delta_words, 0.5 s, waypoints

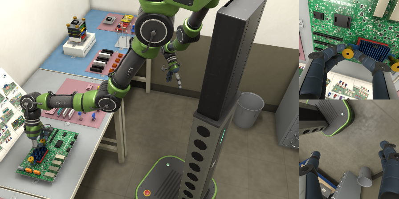R 190 1200 1394, 11 95 -30, -43 31 85, 126, tips 0 -75 146, 12 74 147, -12 74 147. L -483 1061 798, 2 99 16, -13 16 -98, 13, tips 0 15 144, 12 -16 146, -12 -13 146. Base. Camera 2000, 1 70 72, 100 -2 0

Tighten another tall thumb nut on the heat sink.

R right 0i500500500m500500500 L left 1 up 1 away 2 cw 63 close 13t500477489i500521491m500517492 B500500500
